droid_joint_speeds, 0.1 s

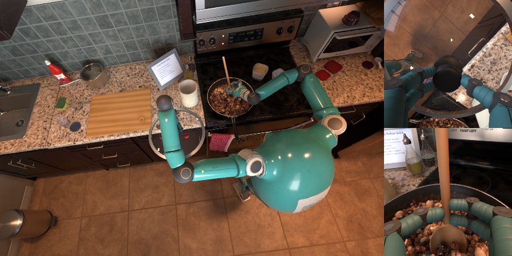R joints 114 37 -87 110 -149 81 10, 587 53 106, 88 15 -45, 18 -98 1, 5, tips 0 -13 129, 12 9 131, -12 9 130. L joints 154 108 -108 90 -72 116 35, 377 499 242, -1 -1 -100, 93 37 -1, 33, tips 0 26 145, 12 -24 146, -12 -24 146. Torso joints 436. Base. Camera -84 507 1124, 43 -9 -90, -37 -93 -8

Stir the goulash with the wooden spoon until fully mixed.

[0.34, -0.45, 0.30, 0.14, 0.43, 0.82, 0.25, 1.00, 0.000, 0.000, 0.000, 0.000, 0.000, 0.000, 0.000, 0.000, 0.000, 0.00, 0.00, 0.00, 0.00, 0.00, -0.01, 0.00, 0.86, 0.000, 0.000, 0.000, 0.000, 0.000, 0.000, 0.000, 0.000, 0.000, 0.001, 0.000, 0.000, 0.00]
